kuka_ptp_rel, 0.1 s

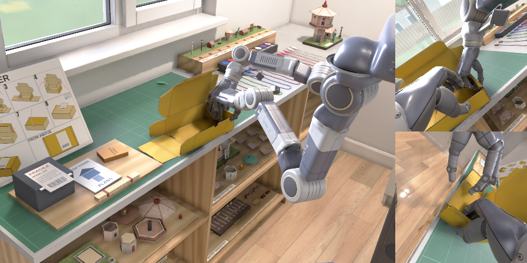R joints 7 55 -30 39 60 -82 -80, 597 -69 790, 1 -2 -100, 2 100 -2, 5, tips 16 40 123, 21 61 125, 4 60 125, -13 59 122, -28 58 109. L joints -3 14 -24 99 0 -52 15, 538 -9 854, 32 -24 -92, -89 25 -38, 40, tips 16 -19 125, 21 -74 125, 4 -74 126, -12 -76 122, -28 -107 100. Torso joints 547. Base. Camera -199 1167 1572, 51 -70 -50, -78 -62 6

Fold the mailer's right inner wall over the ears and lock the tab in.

R: PTP_REL {A1 0.03, A2 0.03, A3 0.18, A4 -0.26, A5 0.26, A6 0.00, A7 -0.36}
R: GRIP(0.0)
L: PTP_REL {A1 -1.89, A2 0.00, A3 -0.45, A4 -1.03, A5 -3.26, A6 1.24, A7 3.81}
L: GRIP(34.9)
L: SET_thumb({thumb_x -0.9, thumb_y 1.2, thumb_z 0.0})
L: SET_index({index_x 0.0, index_y 1.5, index_z 0.0})
L: SET_middle({middle_x 0.0, middle_y 1.8, middle_z 0.0})
L: SET_ring({ring_x 0.0, ring_y 1.1, ring_z 0.0})
